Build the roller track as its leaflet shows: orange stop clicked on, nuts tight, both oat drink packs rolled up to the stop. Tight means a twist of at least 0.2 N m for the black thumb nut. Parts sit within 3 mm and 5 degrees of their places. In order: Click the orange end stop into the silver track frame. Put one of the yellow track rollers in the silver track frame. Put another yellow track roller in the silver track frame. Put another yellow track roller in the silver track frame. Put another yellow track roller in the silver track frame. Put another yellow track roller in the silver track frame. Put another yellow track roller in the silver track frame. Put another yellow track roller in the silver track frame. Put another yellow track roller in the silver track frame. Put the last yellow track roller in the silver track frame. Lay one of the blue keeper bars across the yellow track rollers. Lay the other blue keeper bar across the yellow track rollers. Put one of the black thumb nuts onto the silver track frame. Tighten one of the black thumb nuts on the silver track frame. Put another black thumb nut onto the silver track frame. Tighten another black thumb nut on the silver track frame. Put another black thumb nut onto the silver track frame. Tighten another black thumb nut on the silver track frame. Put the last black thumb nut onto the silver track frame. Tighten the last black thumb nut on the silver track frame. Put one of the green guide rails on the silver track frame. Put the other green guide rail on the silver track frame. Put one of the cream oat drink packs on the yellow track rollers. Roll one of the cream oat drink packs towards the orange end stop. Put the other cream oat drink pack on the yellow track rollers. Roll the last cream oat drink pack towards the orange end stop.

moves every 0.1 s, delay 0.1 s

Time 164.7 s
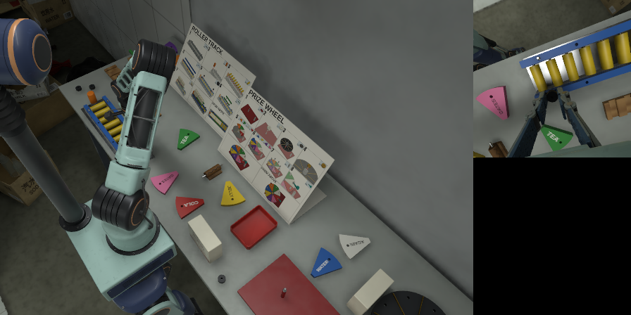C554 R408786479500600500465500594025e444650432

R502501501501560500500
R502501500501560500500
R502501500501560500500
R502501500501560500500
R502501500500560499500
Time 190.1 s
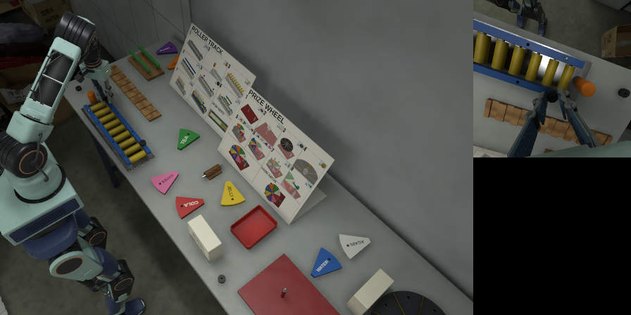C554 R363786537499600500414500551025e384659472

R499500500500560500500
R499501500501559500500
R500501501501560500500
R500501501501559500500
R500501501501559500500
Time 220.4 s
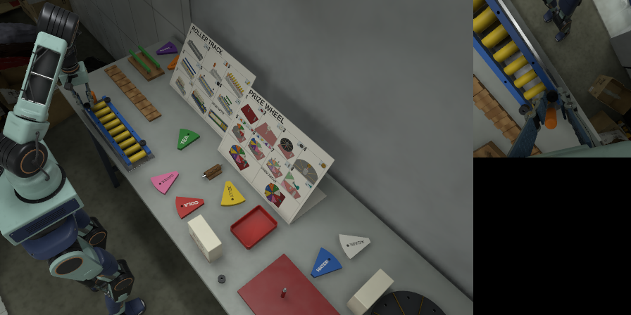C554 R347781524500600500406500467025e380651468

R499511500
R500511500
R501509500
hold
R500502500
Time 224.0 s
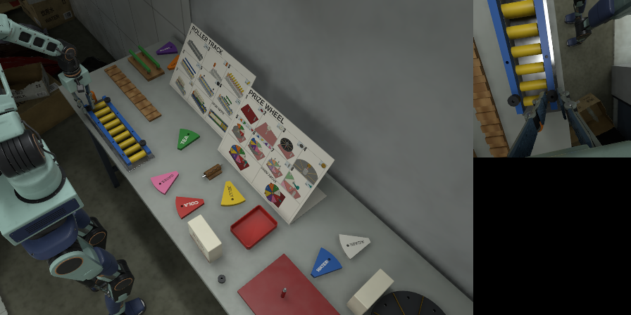C554 R347786524500600500415500447025e315654469

R500501500499556501500
R500501500500535500500
R500501500500513500500
hold
hold
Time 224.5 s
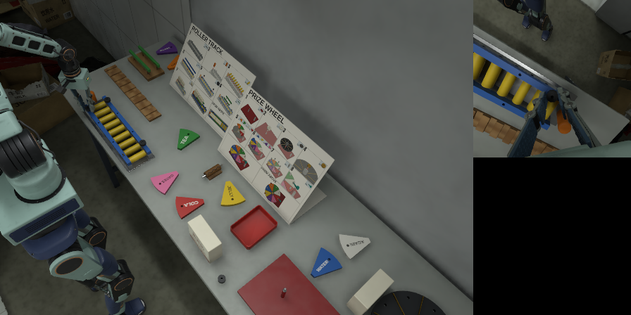C554 R347786524500600500400500509025e310657469

R500500500500497500510
R500500500500492500509
R500500500500473500500
R500500500500452500500e515491501
R501499500500443500500
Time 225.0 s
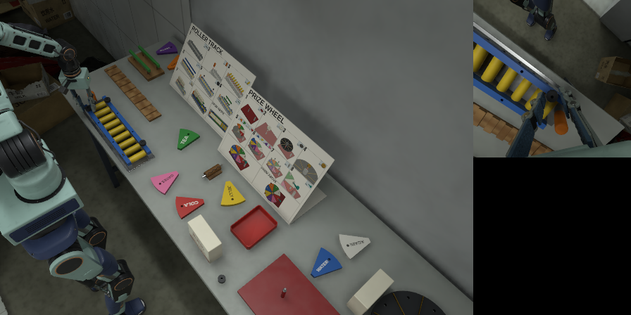C554 R347786524500600500402500481034e313655469

R500500500500440500500
R500500500500440500500
R500500500500440500500
R500499501501440500500
R500499501501441500500e520493501
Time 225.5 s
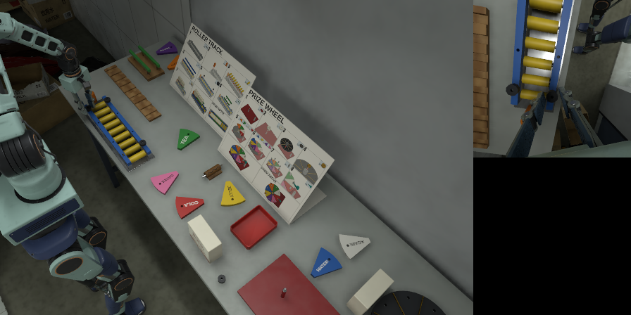C554 R347786524500600500473500404034e326649470

R500500500500440500500
R500500500500442500500
R500500500500442500500
R500500500500441500500
R500500501500442500500
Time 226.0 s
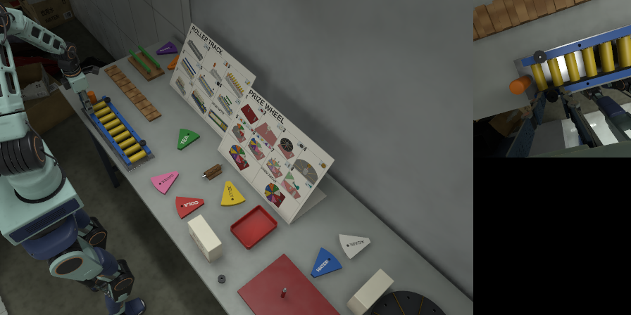C554 R347786524500600500575500434034e337646470

R500500501500440500500
R500500500500441500500
R500500500500440499500
R500500499500441499500
R499500499500441500500e518500500
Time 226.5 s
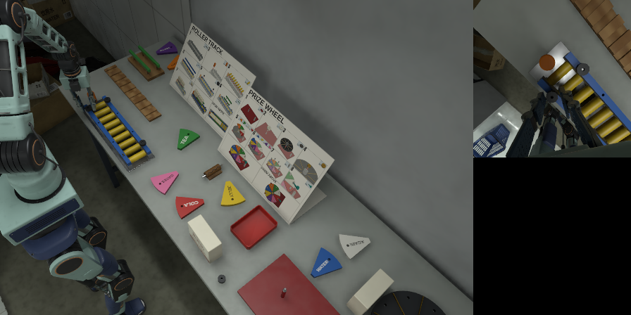C554 R347786524501600500592499538034e348645470

R500500500500441500500
R500500500500441500500
R500500499499441500500
R500500499499442500500
R500500500500441500500
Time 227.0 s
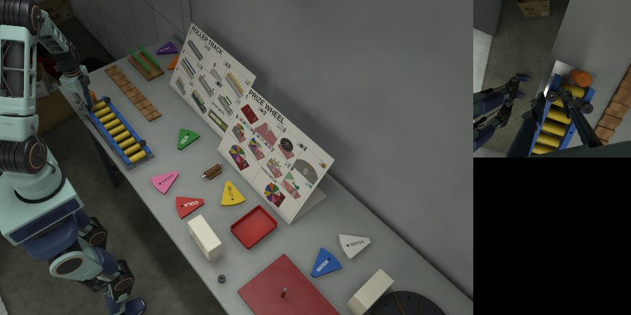C554 R347786524500600500506500600034e360647470

R500500500500441500500
R500500499500441500500
R500501500500442500500e518505500
R500501499500442500500
R500500500500442500500
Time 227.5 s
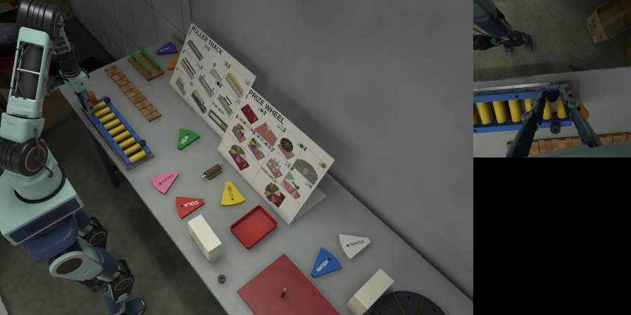C554 R347786524500600500414500551034e371649470

R501500500500440499500
R501500500500444499483
R500500499499468500500
R500500500500495500500
R500500500500526500500
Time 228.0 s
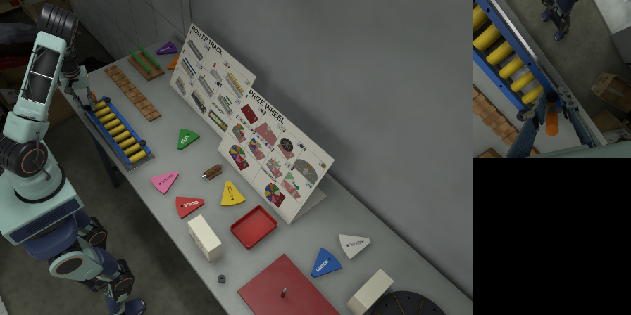C554 R347786524500600500405500469024e379653470

R500500500500549501500
R500500500500559501500
R500500500501559500490
R500500501501559500500
R500500501500559500500e475492500
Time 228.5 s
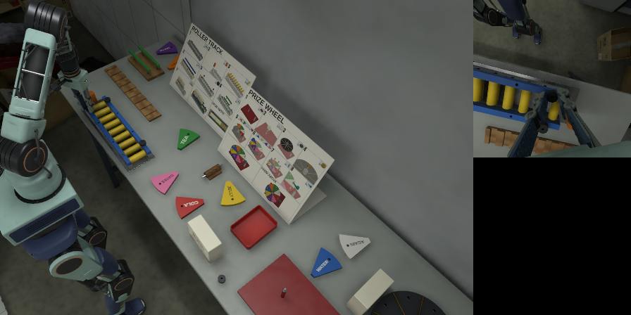C554 R346786524500600500418500558023e369649470

R500500501500559500500
R500500501501558500500
R501500501501558500500
R501500501501559500500
R501500500501559500500
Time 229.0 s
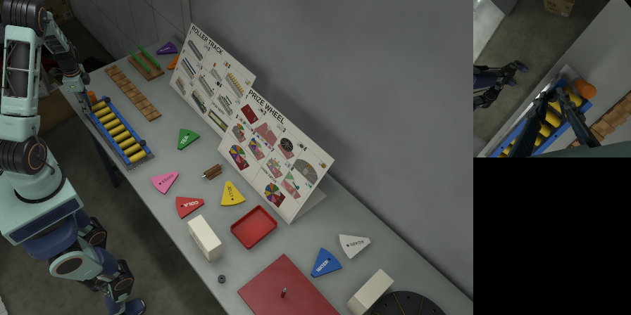C554 R346786524500600499516501599023e357646471

R501500500501559500500
R501500500501559500500
R501500500501559500500e476499499
R501500500500559500500
R501500500500559500500
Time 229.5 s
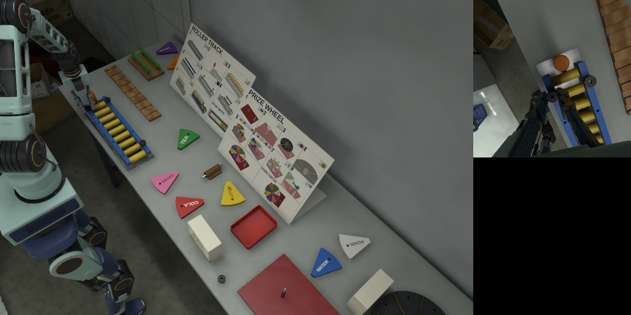C554 R347786524500600500595500531023e345646470

R500500500500560500500
R500500499500558500500
R500500499500559500500
R500500499500559500500
R500500499500559500500e475506499
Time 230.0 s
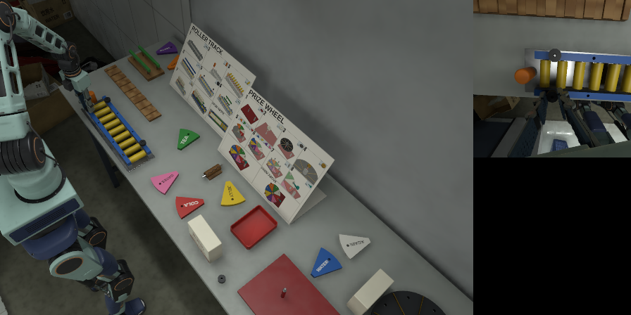C554 R347786524500600500569500427023e334647470

R500500499500559500500
R500500500500559500500
R500500500500558501500
R499500500500559501500
R499500500500559500500
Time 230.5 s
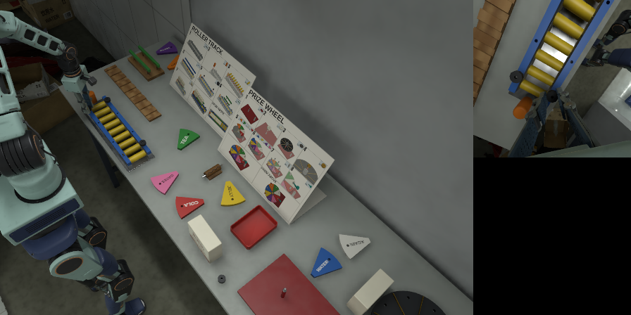C554 R348786524500600500465500406023e322651469

R499500500499559500500e476512499
R499501500499560500500
R499501500499559501500
R499501501499555501500
R500500501499534501500
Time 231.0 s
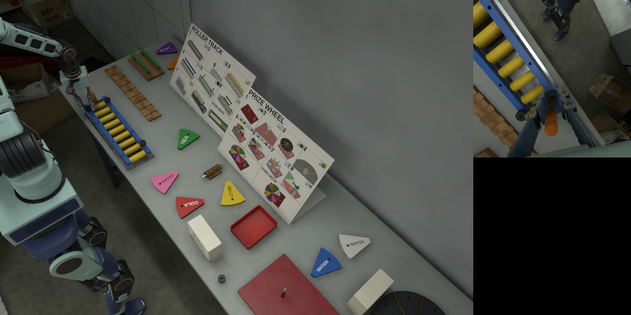C554 R347786524500600500401500489023e311657469

hold
hold
R500500501500500500500
hold
hold
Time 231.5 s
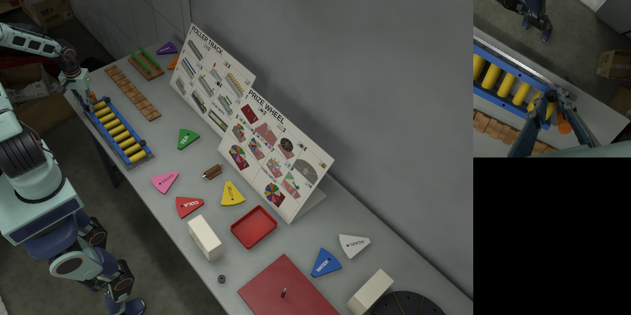C554 R347786524500600500400500510023e310657469

R500500501500497500511
R500500501500491500500e501500501
R500500500500472500500
R501501499500452500500
R501500499500442500500
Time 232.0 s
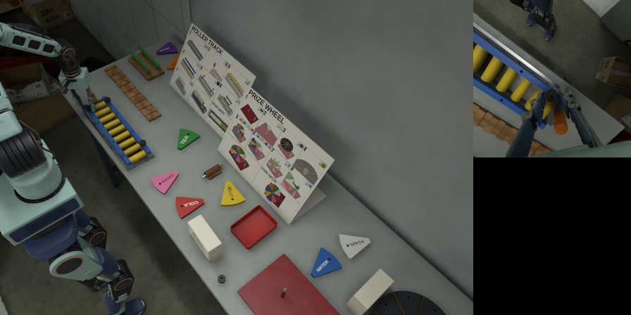C554 R347786524500600500402500481034e313655469

R501500500500440500500
R500500500500440500500e521490501
R500500501500441500500
R500500501500440500500
R500500500501442500500
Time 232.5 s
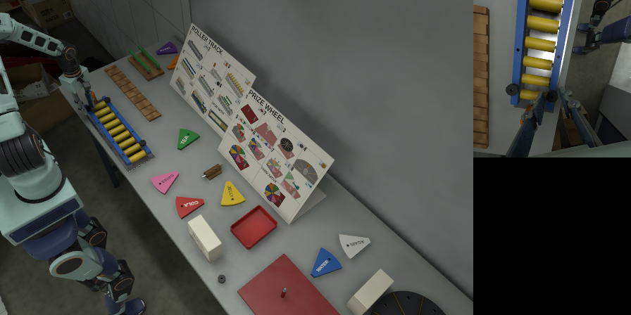C554 R347786524501600500475500403034e325650470

R500499500500442500500
R500499500500441500500
R500500501500440500500e520495501
R500501500500441500500
R500500500500440500500
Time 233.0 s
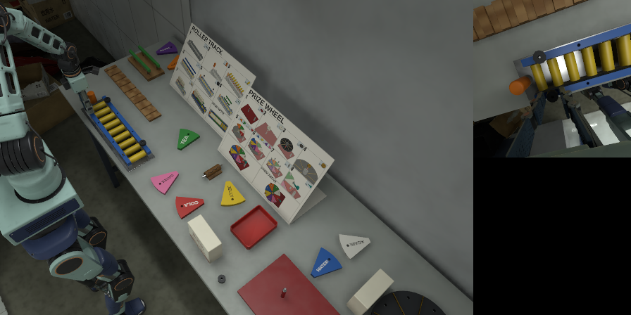C554 R347786524500600500575500434034e337647470

R500499500500442500500
R500500500500441500500
R500500500500440500500
R500500500500441500500
R499500500500442499500
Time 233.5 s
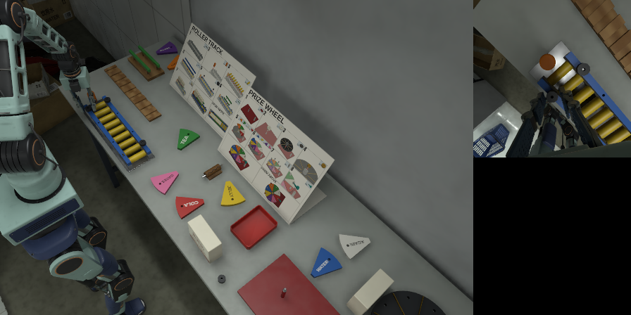C554 R347786524500600500592500538034e349645470

R499500500500441499500
R500500499499441500500e518502501
R501500499499441500500
R500501499500440500500
R500501500500441500500
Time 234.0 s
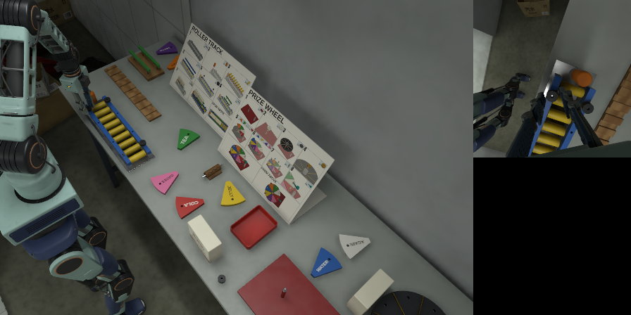C554 R347786524500600500507500600034e359646470

R500500500500441500500
R500499500500442500500
R500500499500441500500
R500500499500440500500
R500500500500442499500
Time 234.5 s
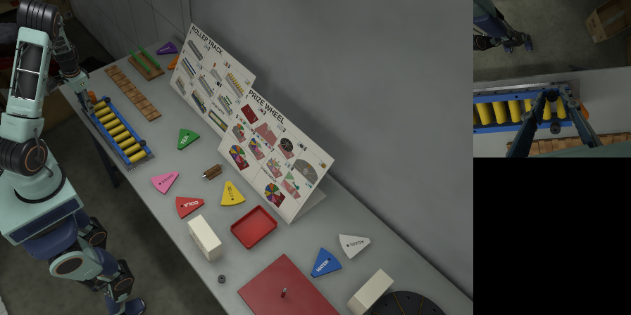C554 R347786524500600500414500550034e372650470

R500500500499441499500
R500500500499446500483e518509500
R501501500500468501500
R500500499500496500500
R500500499500525500500
